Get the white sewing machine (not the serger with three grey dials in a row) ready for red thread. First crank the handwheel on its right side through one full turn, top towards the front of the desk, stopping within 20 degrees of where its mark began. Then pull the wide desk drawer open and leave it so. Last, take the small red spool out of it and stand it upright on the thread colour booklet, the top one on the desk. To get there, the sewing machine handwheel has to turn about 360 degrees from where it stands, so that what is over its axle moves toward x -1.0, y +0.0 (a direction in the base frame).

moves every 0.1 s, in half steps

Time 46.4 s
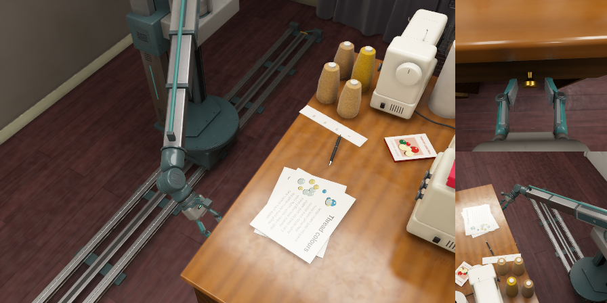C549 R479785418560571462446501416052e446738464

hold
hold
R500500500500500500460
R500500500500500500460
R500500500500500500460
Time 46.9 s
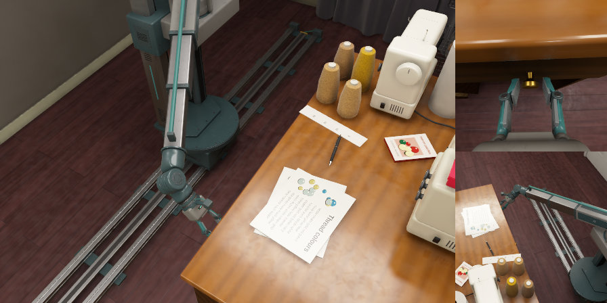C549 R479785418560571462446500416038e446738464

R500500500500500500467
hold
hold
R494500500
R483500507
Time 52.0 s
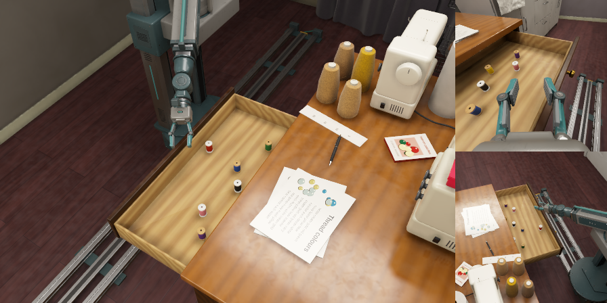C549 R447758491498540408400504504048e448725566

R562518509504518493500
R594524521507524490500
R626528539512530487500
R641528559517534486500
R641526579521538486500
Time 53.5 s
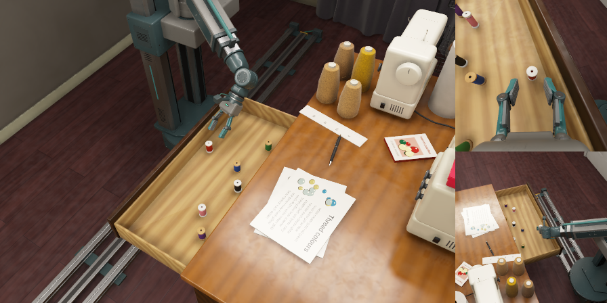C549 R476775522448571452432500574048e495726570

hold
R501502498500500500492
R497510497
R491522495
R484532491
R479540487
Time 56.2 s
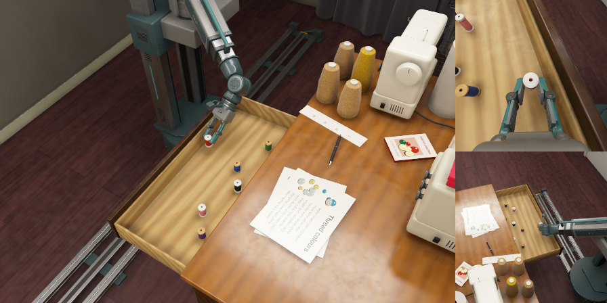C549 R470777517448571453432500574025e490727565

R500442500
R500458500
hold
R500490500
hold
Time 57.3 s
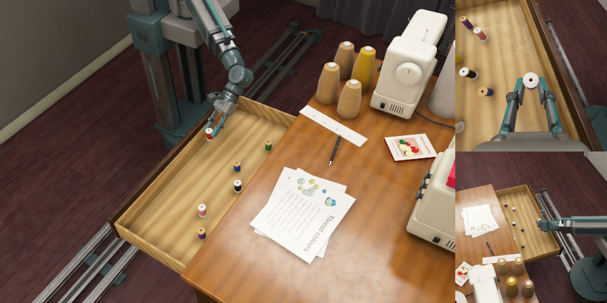C549 R473766513449571451430500572025e492718562

R573450407498480499500
R583446394498478499500
R588446387498476499500
R591448384499476502500
R593454384500476500500
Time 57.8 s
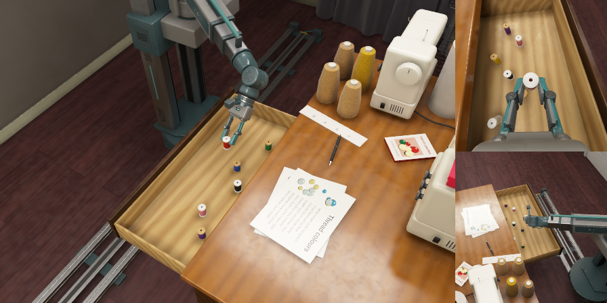C549 R491754491458571443420500560025e504710545

R595458383500474500500
R595462383498474499500
R596468381498474499500
R596474381498474499500
R596478379500474500500
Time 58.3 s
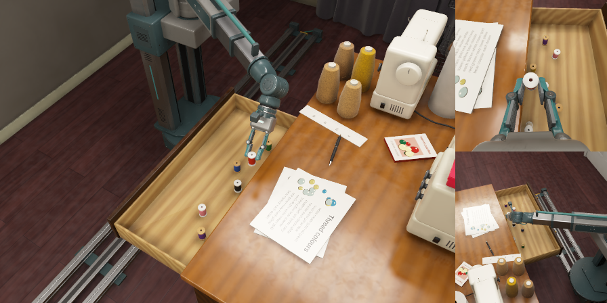C549 R512747465469571436410500543025e518704523

R596482379500474500500
R596486379500474500500
R596492379498474499500
R596496381498474499500
R592502386498476499500
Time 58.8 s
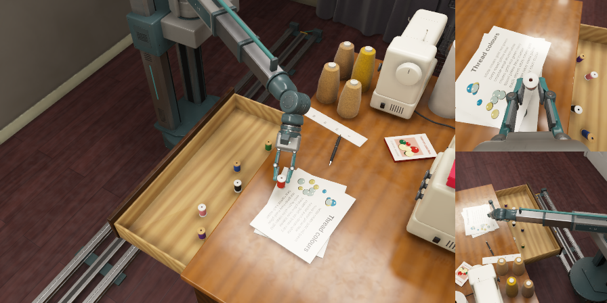C549 R533744438482571432403500525025e531702499

R585510396500478500500
R562524423500484500500
R538538453501488498500
R517540478
R506534494
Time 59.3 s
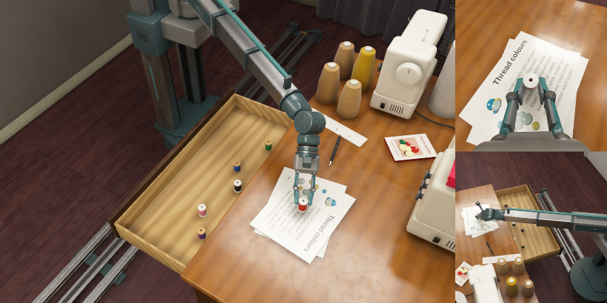C549 R546749422490571430401500513025e539706484

R503522499
hold
hold
R500506500500500500528
hold
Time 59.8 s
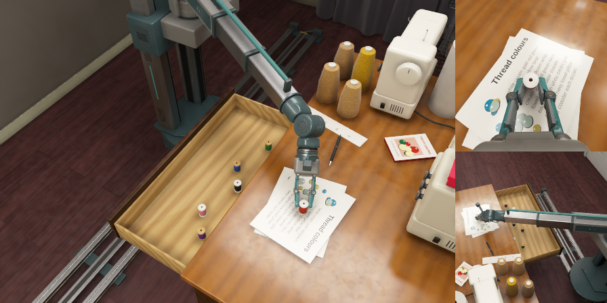C549 R546751422491571430401500513026e539709484

hold
hold
hold
hold
R501492504
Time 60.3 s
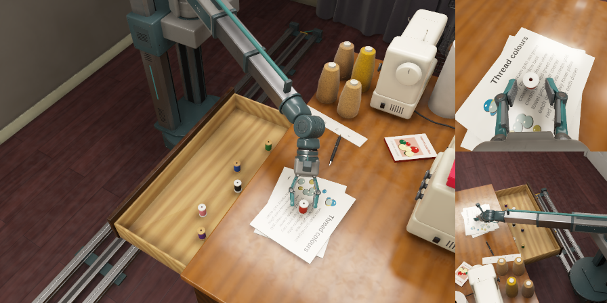C549 R546752422491571430401500513054e539709484

R500482513
R502466526
R505450539
R506432548
R507416552
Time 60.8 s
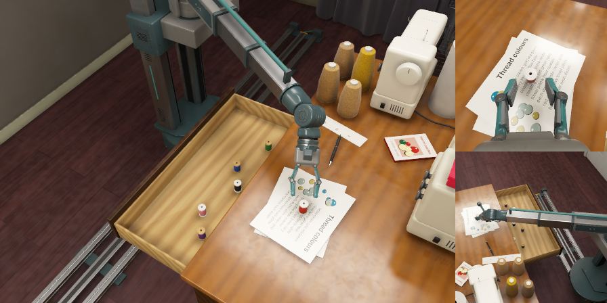C549 R546744428491571430401500513054e539702490

R507408550
R506410548
R505424539
R506442529
R503464518
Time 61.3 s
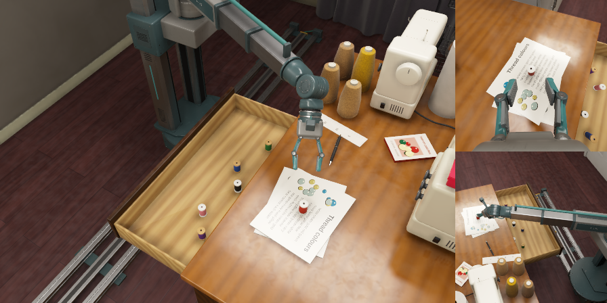C549 R548726438491571430401500513054e540686499

hold
hold
hold
R500500500
hold
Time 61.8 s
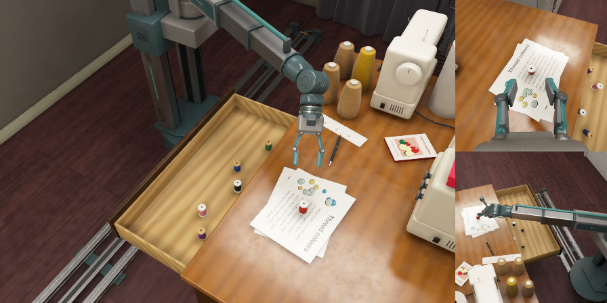C549 R548724439491571430401500513054e540684500

hold
hold
hold
hold
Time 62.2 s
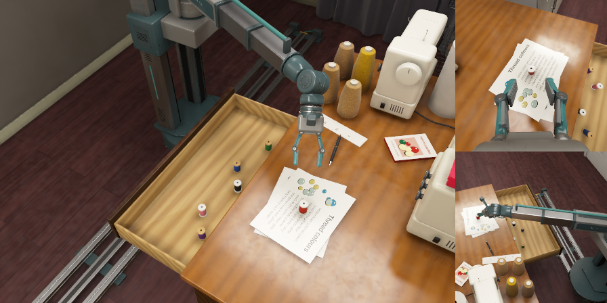C549 R548724439491571430401500513054e540684500

hold
hold
hold
hold
hold
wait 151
done
